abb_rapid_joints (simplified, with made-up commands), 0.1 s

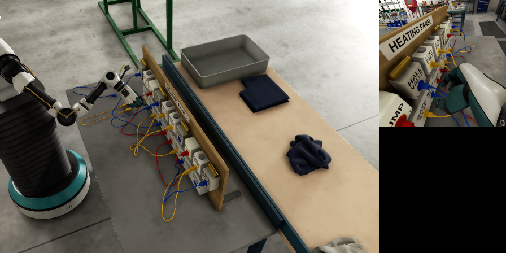R joints 22 46 97 -3 -92 116, 493 -606 216, 63 -22 -74, -33 -95 0, 16, tips 15 25 124, 15 68 126, 6 45 72, -10 41 65, -22 39 59. Torso joints 370. Base. Camera -304 -1784 1506, 48 49 -72, 74 -67 4
MoveAbsJ [22.5,45.9,96.7,-2.7,-92.3,115.6], v10, fine, tool0;
g_MoveTo 16.2;
Set_thumb [14.8,25.3,124.0];
Set_index [15.3,68.2,125.6];
Set_middle [6.2,44.8,72.3];
Set_ring [-10.3,41.1,65.0];
Set_little [-21.6,39.1,59.2];
Set_torso [369.5];
Set_base [0.0,0.0,0.0];

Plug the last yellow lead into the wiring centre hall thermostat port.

MoveAbsJ [24.4,36.4,101.7,-12.4,-96.6,112.9], v400, fine, tool0;
g_MoveTo 15.5;
Set_thumb [15.0,25.4,124.0];
Set_index [15.1,67.7,125.6];
Set_middle [6.2,43.8,73.3];
Set_ring [-10.3,40.1,66.0];
Set_little [-21.2,38.9,59.5];
Set_base [0.1,0.0,0.0];
